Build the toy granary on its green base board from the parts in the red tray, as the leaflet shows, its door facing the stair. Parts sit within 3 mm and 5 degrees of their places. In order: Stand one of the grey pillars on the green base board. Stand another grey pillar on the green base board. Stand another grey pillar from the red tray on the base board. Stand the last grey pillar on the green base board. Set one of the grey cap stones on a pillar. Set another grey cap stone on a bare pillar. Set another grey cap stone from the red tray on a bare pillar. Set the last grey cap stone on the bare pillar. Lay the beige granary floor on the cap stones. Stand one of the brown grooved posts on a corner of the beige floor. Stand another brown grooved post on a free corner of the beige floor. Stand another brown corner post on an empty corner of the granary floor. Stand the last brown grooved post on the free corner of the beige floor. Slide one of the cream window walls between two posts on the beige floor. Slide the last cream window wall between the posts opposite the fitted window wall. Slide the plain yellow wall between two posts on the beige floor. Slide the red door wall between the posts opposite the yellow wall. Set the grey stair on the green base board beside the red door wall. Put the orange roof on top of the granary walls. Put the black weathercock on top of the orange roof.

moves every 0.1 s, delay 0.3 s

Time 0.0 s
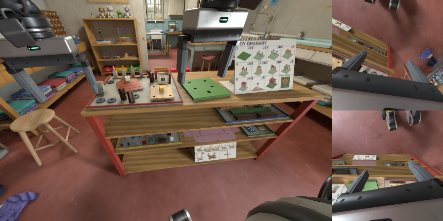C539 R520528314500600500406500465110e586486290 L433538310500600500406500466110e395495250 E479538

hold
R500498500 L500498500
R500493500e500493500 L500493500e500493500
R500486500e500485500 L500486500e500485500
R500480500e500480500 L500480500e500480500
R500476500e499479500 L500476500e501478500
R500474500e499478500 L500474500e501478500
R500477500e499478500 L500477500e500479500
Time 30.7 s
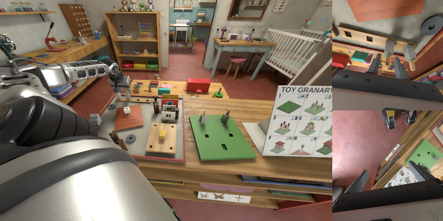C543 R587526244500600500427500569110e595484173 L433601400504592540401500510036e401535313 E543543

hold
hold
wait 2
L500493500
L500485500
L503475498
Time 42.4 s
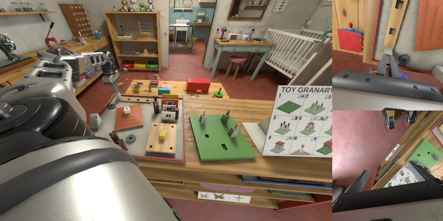C543 R587526244500600500427500569110e595484173 L417602400500600500491500400008e418532329 E543543

L508469496
L519466489500499500500
L531467482
L539473477500499500500
L544482474499498500500
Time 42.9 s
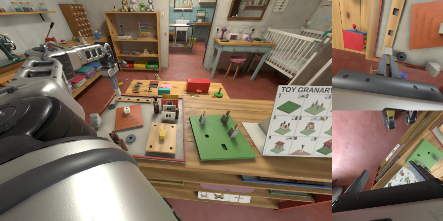C543 R587526244500600500427500569110e595484173 L419590398500600501491501400008e415530327 E543543

L547490473
L548494473499499499500
L548497472499499499500
L548500472
L548501472499499500500
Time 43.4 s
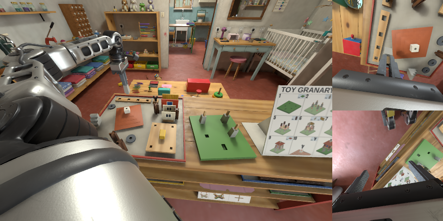C543 R587526244500600500427500569110e595484173 L442579385499600501494501400008e408530321 E543543

L549501472
L548501472500498499500
Re500500500 L548501472e516491511
L547501473
L548500473500499500500
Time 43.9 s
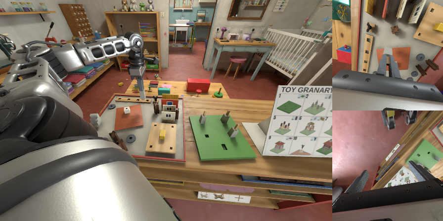C543 R587526244500600500427500569110e595484173 L467579370499600500496500400008e411529324 E543543

L547501472499498500500
L548500472
L547501473
L547501473500499499500e538489513
L548501472500498499500
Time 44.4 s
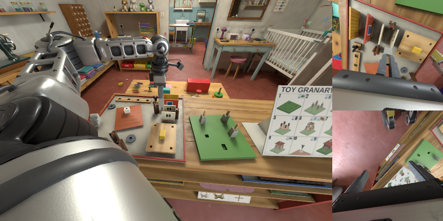C543 R587526244500600500427500569110e595484173 L493579355500600500499500400008e423524331 E543543

L548500473
L547501473500499500500
L547503473500499500500
L547505473500499499500
L545509474500498499500e547499498
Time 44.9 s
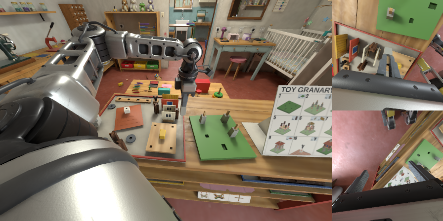C543 R587526244500600500427500569110e595484173 L519579340500600500501500400008e444519338 E543543

L540516477e542501496
L532521481500499500500
L521523488
L510521494
L503515498
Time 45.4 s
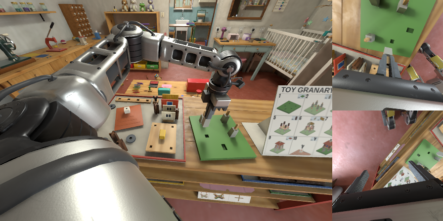C543 R587526244500600500427500569110e595484173 L542585326500600500503500400008e470519338 E543543

L501510500
hold
hold
hold
hold
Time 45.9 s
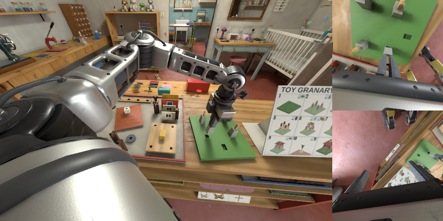C543 R587526244500600500427500569110e595484173 L547594323500600500503500400008e477523337 E543543

L499507500
L499513500499499500500
L499513500
L500509501
L500508500
L500508500
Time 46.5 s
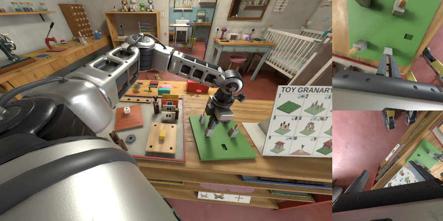C543 R587526244500600500427500569110e595484173 L546597323500600500504500400008e477525337 E543543

L500506500
L500504500
hold
hold
hold
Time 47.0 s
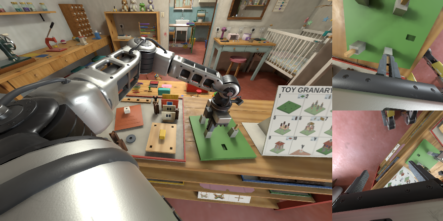C543 R587526244500600500427500569110e595484173 L546601324500600499504499400008e478527337 E543543

L500501500500500500515
hold
hold
hold
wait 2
L500492500
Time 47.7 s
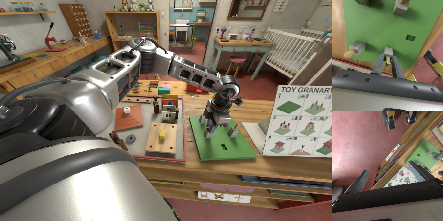C543 R587526244500600500427500569110e595484173 L546601324500600500504500400023e478527337 E543543

L499482500
L491474500500498499500
L480473499500495499500
L467484499500493498500
L456498499500491497540
L450506499501490496540e446500502
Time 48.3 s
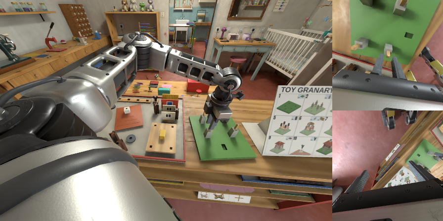C543 R587526244500600500427500569110e595484173 L543593324501600500507500400023e475524338 E543543

L450508499501490496536
L451508499501490497500
L450509499500490497500
L450510499501490497500
L450510499501490497500
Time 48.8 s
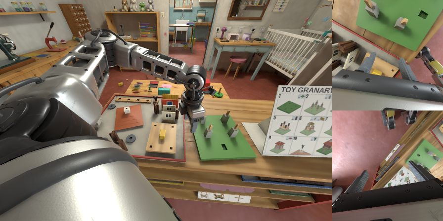C543 R587526244500600500427500569110e595484173 L522593323507600502522500402064e450523339 E543543

L450509499501490497500
L450509499501490497500
L450509500502490497500
L450509502502490498500
L450509505502490498500e454512439
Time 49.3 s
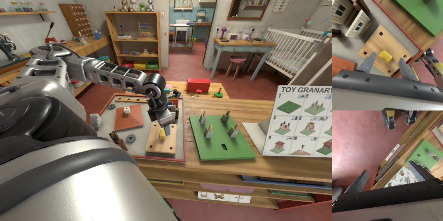C543 R587526244500600500427500569110e595484173 L492598323514599506542500409064e417529328 E543543

L451509507502490497500e463512435
L455509504502491497500e471507437
L460509499502492498500e480501444
L472510495501494499500e489499461
L485510493501496500500e495500478
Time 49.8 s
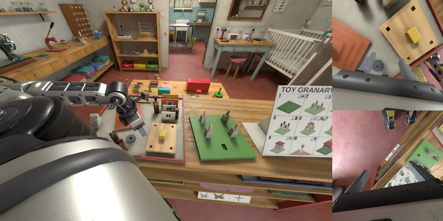C543 R587526244500600500427500569110e595484173 L466603325518598512557500418064e391536297 E543543

L494509496
L498507498
L500504500
hold
hold
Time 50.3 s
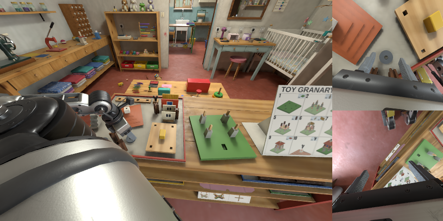C543 R587526244500600500427500569110e595484173 L455607322518597516564501423064e385536279 E543543

hold
L499506500500500499500
L498512501
L498516500
L499517500
L500514500
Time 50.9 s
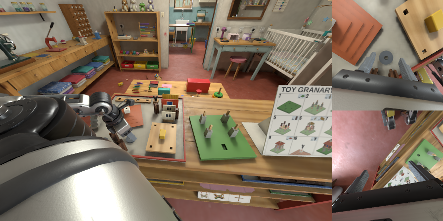C543 R587526244500600500427500569110e595484173 L455609323519597516564500423064e385536279 E543543

L500508500
L500504500
hold
hold
L500500500500500500460
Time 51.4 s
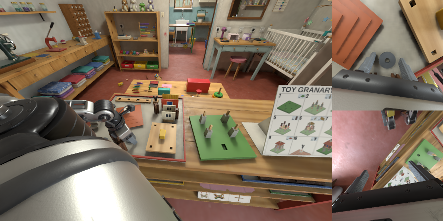C543 R587526244500600500427500569110e595484173 L455616323519597515564500423064e385536282 E543543

L500500500500500500460
L500500500500500500460
L500500500500500500490
L500500500500500500490
L500500500500500500490
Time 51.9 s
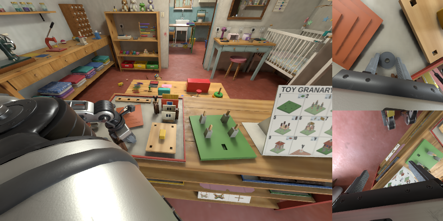C543 R587526244500600500427500569110e595484173 L455617323519597516564500423044e385537282 E543543

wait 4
L501493501e499502496
L502485502
L507479508
L514475514
L529474517
L543476514
L551480507
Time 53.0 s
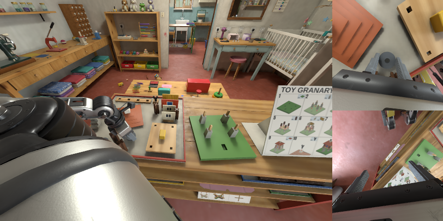C543 R587526244500600500427500569110e595484173 L456612324519597516564500423044e385537282 E543543

L554485501
L554489501
L554490505
L555491508
L555491510e557481538
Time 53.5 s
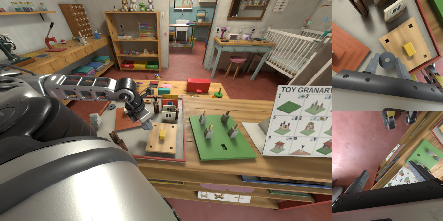C543 R587526244500600500427500569110e595484173 L475601329518597516564500423044e398535310 E543543

L555492511e558481531
L555490512
L555492511
L554492512
L554491511
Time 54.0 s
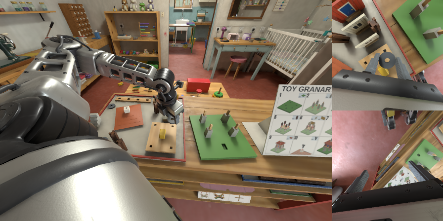C543 R587525244500600500427500569110e595484173 L505595333518597516564500423044e428524333 E543543

L554491511e551493503
L554491511e551494499
L554491512e551496495
L554491512
L553492512
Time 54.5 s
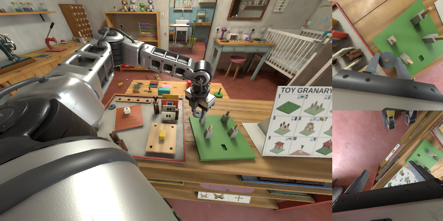C543 R587526244500600500427500569110e595485173 L538591340518597515564500423044e458521339 E543543

L550495511
L544498510
L532504508
L521509506
L510511503
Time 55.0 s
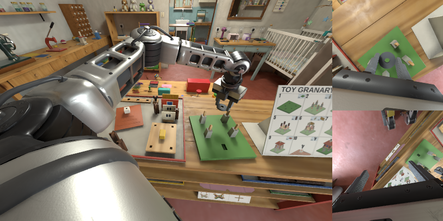C543 R587526244500600500427500569110e595484173 L566586346518597515564500423044e485521334 E543543

L503509501
L500505501
hold
hold
hold
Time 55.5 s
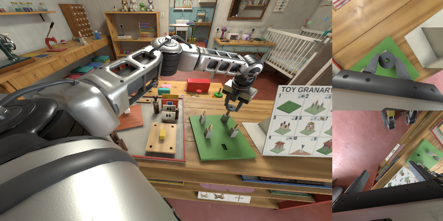C543 R587526244500600500427500569110e595484173 L577589348519597515564500423044e496525329 E543543

L499504500
L499507500
L499509500500499500500
L500509500
L500512500
L500514500
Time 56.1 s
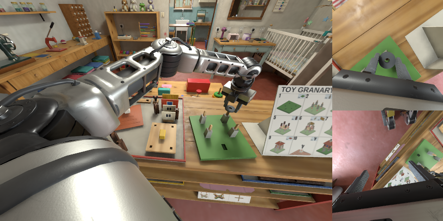C543 R587526244500600500427500569110e595484173 L577592348519597515564500423044e496526329 E543543

L500515500
L500515500
L500511500
L500505501
hold
